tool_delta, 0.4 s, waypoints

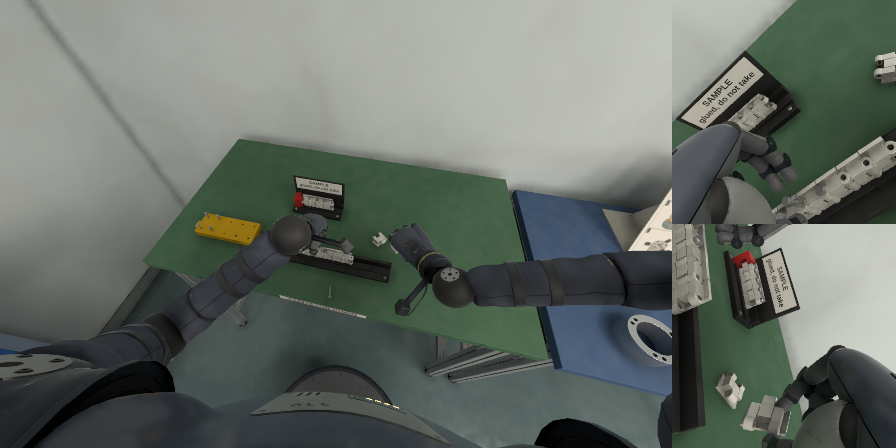R 175 564 348, 19 82 54, -63 -32 71, 10, tips 15 30 124, 16 66 126, 6 44 66, -10 41 59, -21 41 53. L -53 572 351, -5 100 0, -23 -1 -97, 26, tips 15 -27 124, 24 -68 125, 6 -68 125, -10 -41 66, -21 -39 60. Base. Head 7 54. Camera 651, 0 81 59, 100 0 0

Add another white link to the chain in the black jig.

R553508471481478455490t500505499i501495499m500500501r500500500l500500501 L500500500500500500499t501500500i501499500m500500500r500500500l500500500 B500500499
